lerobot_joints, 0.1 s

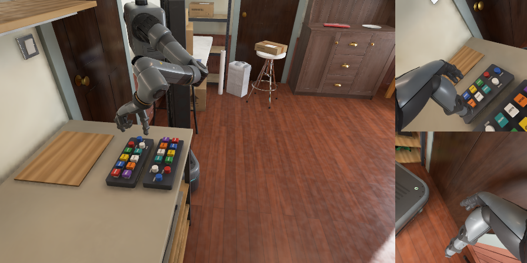R joints -59 14 0 98 45 -22 -40, 28 -368 568, -25 1 -97, 97 0 -25, 96, tips 17 -13 122, 29 106 123, 6 107 125, -18 107 121. L joints -36 47 61 103 98 -100 -64, 227 615 990, 1 0 -100, -77 64 0, 70, tips 16 -4 124, 27 -90 125, 6 -90 125, -13 -40 67. Torso joints 689. Base. Camera 271 1337 1468, -30 -76 -58, -93 36 1
{"right_j1.pos": -58.8, "right_j2.pos": 13.6, "right_j3.pos": 0.0, "right_j4.pos": 97.5, "right_j5.pos": 45.4, "right_j6.pos": -22.3, "right_j7.pos": -39.8, "right_grip.pos": 100, "right_thumb_x.pos": 16.8, "right_thumb_y.pos": -12.7, "right_thumb_z.pos": 121.9, "right_index_x.pos": 29.1, "right_index_y.pos": 106.0, "right_index_z.pos": 123.5, "right_middle_x.pos": 5.6, "right_middle_y.pos": 107.0, "right_middle_z.pos": 124.6, "right_ring_x.pos": -18.0, "right_ring_y.pos": 106.8, "right_ring_z.pos": 121.1, "left_j1.pos": -36.4, "left_j2.pos": 47.2, "left_j3.pos": 61.1, "left_j4.pos": 103.2, "left_j5.pos": 97.8, "left_j6.pos": -100.0, "left_j7.pos": -64.5, "left_grip.pos": 73, "left_thumb_x.pos": 16.4, "left_thumb_y.pos": -3.7, "left_thumb_z.pos": 123.8, "left_index_x.pos": 27.5, "left_index_y.pos": -89.9, "left_index_z.pos": 124.9, "left_middle_x.pos": 5.6, "left_middle_y.pos": -90.3, "left_middle_z.pos": 124.9, "left_ring_x.pos": -13.1, "left_ring_y.pos": -40.2, "left_ring_z.pos": 66.8, "t1.pos": 689.4, "forward.pos": 0.0, "left.pos": 0.0, "turn_left.pos": 0.0}

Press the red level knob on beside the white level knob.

{"right_j1.pos": -58.8, "right_j2.pos": 13.6, "right_j3.pos": 0.0, "right_j4.pos": 97.5, "right_j5.pos": 45.3, "right_j6.pos": -22.3, "right_j7.pos": -39.8, "right_grip.pos": 100, "right_thumb_x.pos": 16.8, "right_thumb_y.pos": -12.7, "right_thumb_z.pos": 121.9, "right_index_x.pos": 29.1, "right_index_y.pos": 105.9, "right_index_z.pos": 123.5, "right_middle_x.pos": 5.6, "right_middle_y.pos": 107.0, "right_middle_z.pos": 124.6, "right_ring_x.pos": -18.0, "right_ring_y.pos": 106.8, "right_ring_z.pos": 121.1, "left_j1.pos": -35.0, "left_j2.pos": 50.3, "left_j3.pos": 62.5, "left_j4.pos": 95.4, "left_j5.pos": 95.7, "left_j6.pos": -99.0, "left_j7.pos": -63.8, "left_grip.pos": 72, "left_thumb_x.pos": 16.6, "left_thumb_y.pos": -3.8, "left_thumb_z.pos": 123.9, "left_index_x.pos": 27.1, "left_index_y.pos": -89.4, "left_index_z.pos": 124.8, "left_middle_x.pos": 5.6, "left_middle_y.pos": -90.5, "left_middle_z.pos": 124.9, "left_ring_x.pos": -13.1, "left_ring_y.pos": -39.8, "left_ring_z.pos": 66.4, "t1.pos": 689.4, "forward.pos": 0.0, "left.pos": 0.0, "turn_left.pos": 0.0}
